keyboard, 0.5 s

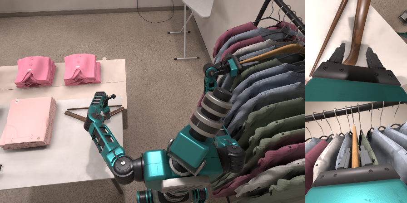R 499 656 699, 97 -23 9, 9 -3 -100, 28. L -305 1207 730, 0 100 0, 53 0 -85, 65. Camera 1253, 2 82 57, 100 -2 0

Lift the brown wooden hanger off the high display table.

R> a47 f9 s5 L> f29 w1
